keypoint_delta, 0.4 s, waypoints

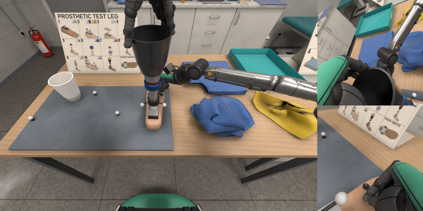R -16 407 397, -42 88 -21, -49 -2 87, 0, tips 9 51 120, 17 48 125, 6 44 74, -10 40 66, -22 39 59. L -17 119 302, 0 100 0, -81 0 -59, 96, tips 15 10 124, 21 -104 125, 4 -102 125, -12 -103 122, -28 -102 103. Base. Head 0 42. Camera 1266, 0 77 64, 100 0 0

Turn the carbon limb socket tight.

R500514498504500497504500497t506491504i499503501m500500500r500500499l501500499 L499501503506500503495500494t500491502i500506502m500505501r499506500l500496498 B500500500
